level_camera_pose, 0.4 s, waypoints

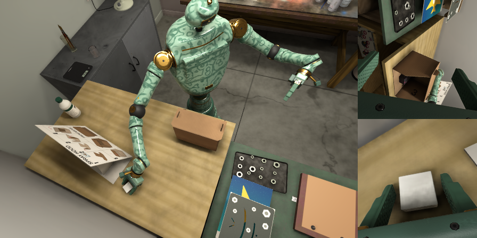R -433 1097 147, -55 67 -50, -69 -2 73, 67. L 473 905 569, -58 46 -67, -28 -89 -37, 108. Base. Camera 1114, -11 88 46, 99 12 0
R392774287445567450431498573067 L618726392442546433472411463108 B500500500

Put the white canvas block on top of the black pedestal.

R392774287445567450431498572040
